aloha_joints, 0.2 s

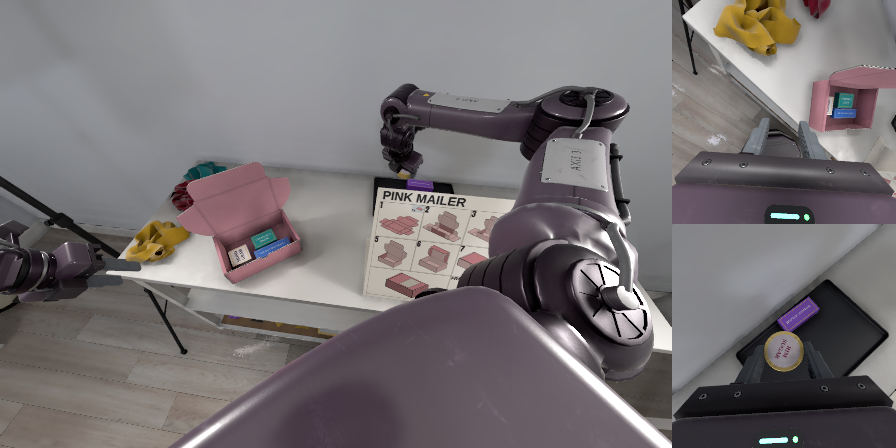R joints 105 69 -117 88 -80 -27 5, 495 -559 124, 13 -53 -84, -97 -23 0, 52. L joints 87 63 -83 100 -70 9 -51, 536 229 166, 22 -38 -90, -5 -93 37, 41. Torso joints 689. Base. Head -33 53. Camera 118 -41 612, 51 -33 -80, -54 -84 0
[1.512, 1.100, -1.447, 1.752, -1.223, 0.153, -0.896, 0.37, 1.839, 1.209, -2.040, 1.528, -1.398, -0.476, 0.084, 0.47, 0.689, 0.000, 0.000, 0.000, -0.571, 0.918]

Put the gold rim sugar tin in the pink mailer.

[1.513, 1.100, -1.447, 1.752, -1.224, 0.154, -0.896, 0.37, 1.872, 1.152, -2.036, 1.657, -1.414, -0.474, 0.082, 0.36, 0.688, 0.000, 0.000, 0.000, -0.569, 0.918]
